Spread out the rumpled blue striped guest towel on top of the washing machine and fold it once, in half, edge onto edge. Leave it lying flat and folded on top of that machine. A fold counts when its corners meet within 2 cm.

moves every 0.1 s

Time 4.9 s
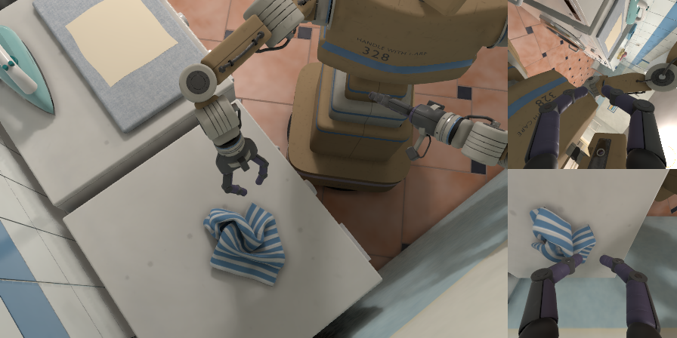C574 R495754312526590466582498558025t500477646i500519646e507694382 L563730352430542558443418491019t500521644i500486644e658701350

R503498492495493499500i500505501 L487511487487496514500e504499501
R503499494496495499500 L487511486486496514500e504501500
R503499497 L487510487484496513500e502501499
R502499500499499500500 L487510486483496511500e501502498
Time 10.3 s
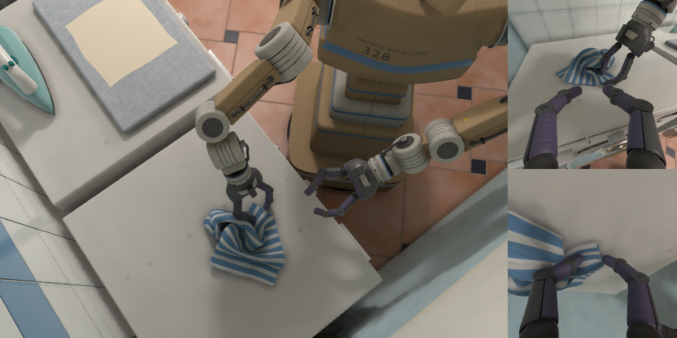C574 R498782302528588461577503563028t500478646i500523646e512706370 L531762304414538465462500593032t500524646i500476646e640713347

R500505501t500505500
Rt500505500
Rt500505498i500493498
Rt500514494i500477492
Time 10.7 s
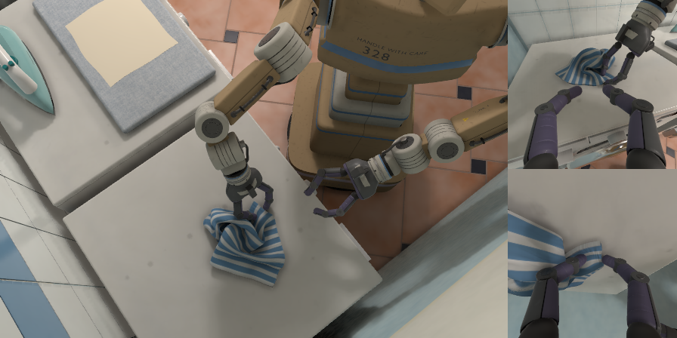C574 R498782302528588461577503563020t500484645i500521645e512706370 L531762304414538465462500593032t500524646i500476646e640713347

Rt500522489i500465484
Rt500521489i500468483
Rt500517492i500474486
hold
hold
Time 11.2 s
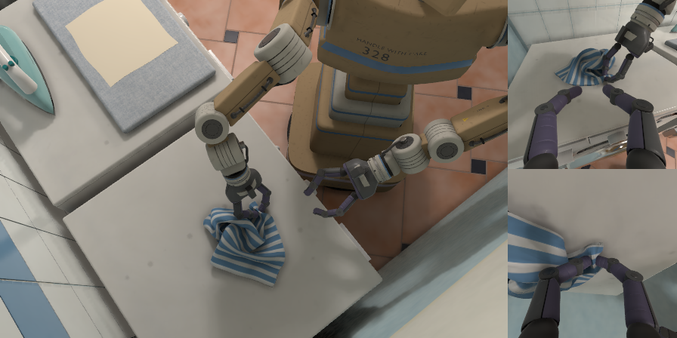C574 R498783302528588461577503563001t500492642i500510643e512706369 L531762304414538465462500593032t500524646i500476646e640713347

Rt500517492i500473485
Rt500518492
R503501503t500518491
R506495510i500472484
R510489518t500519491
R515488526t500519490
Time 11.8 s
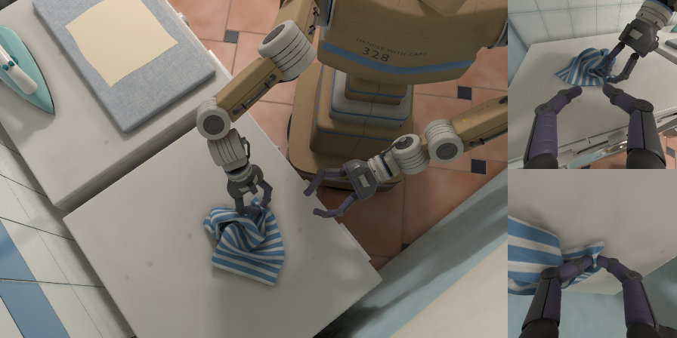C574 R499781305528588461577503563001t500492643i500510643e516704371 L531762304415539465462500593032t500524646i500476646e640713347

R517492531t500514494i500477489
R518496534t500515493i500476488
R518498534t500517491i500473485e523487509
R518498534t500521488i500469481e519484514
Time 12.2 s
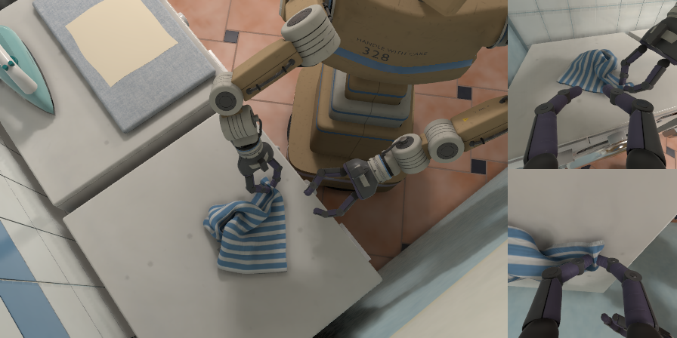C574 R505780317528588461578503563001t500492644i500511644e527697375 L531762304414538465462500593032t500524646i500476646e640713347

R518498534e516484516
R518499535e518488514
R518499534e519492511
R516499530e517494509
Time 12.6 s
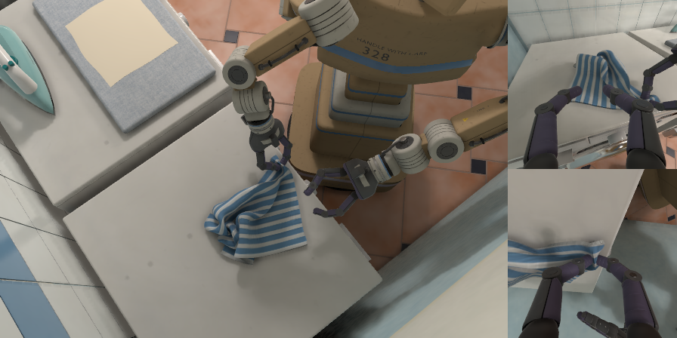C574 R511779331528588461578503563001t500493643i500511644e535691382 L531762304414538465462500593032t500524646i500476646e640713347

R513499525
R508499515t500518490i500471484 L501499501
Rt500513494i500479490
Rt500507497i500487495
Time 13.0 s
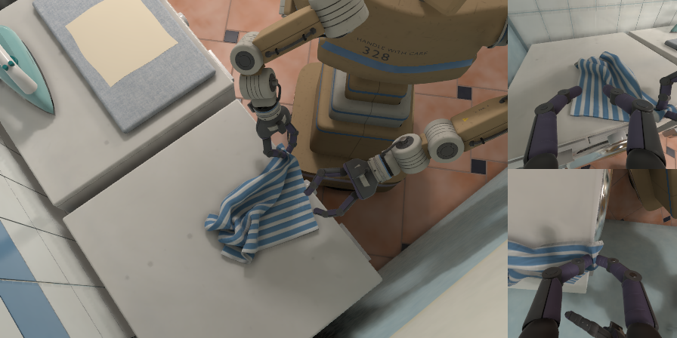C574 R516780340528588461578503563001t500493644i500511644e538690385 L531762304414538465462500593032t500524646i500476646e640713347

hold
hold
Rt500509496i500486494
R500498501
hold
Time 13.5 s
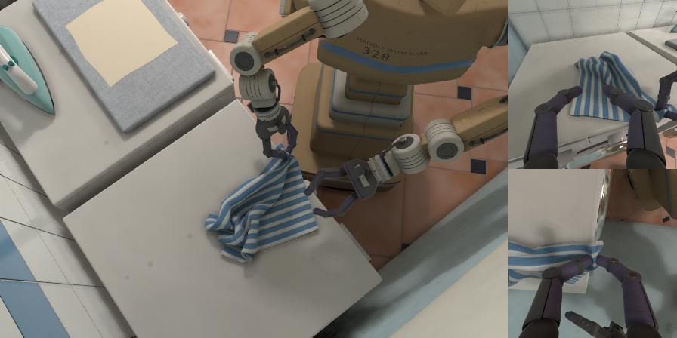C574 R515780340528588462577503563002t500492644i500511645e538690384 L531762304414538465462500593032t500524646i500476646e640713347

hold
R501498501
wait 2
L500508494503500498500
L499519486505500495500e493523491
L498528479507500494500
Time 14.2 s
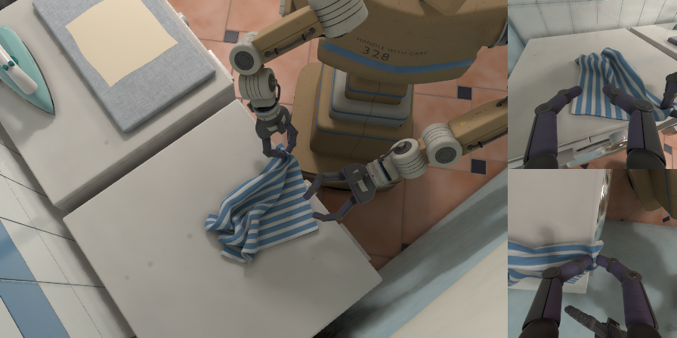C574 R515779340528588462577503563002t500492644i500511645e538690384 L530766302416543467462498593032t500524646i500476646e639717346

L498529477507500494500
L498525483506500495500
L500519491504500497500
L501516496
